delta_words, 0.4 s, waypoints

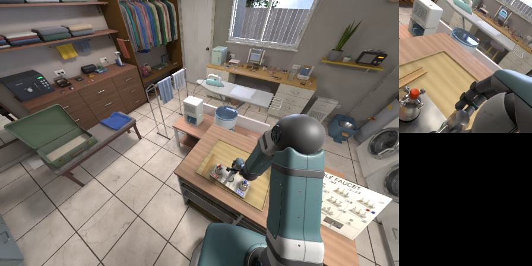R 219 768 427, -19 98 7, 35 0 94, 27, tips 12 26 124, 26 67 125, 7 69 126. Base. Camera 941, 0 71 70, 100 0 0

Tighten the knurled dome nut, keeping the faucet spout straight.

R right 0 tipaway 0 open 14t503493500i499508500m499507499 B500500500
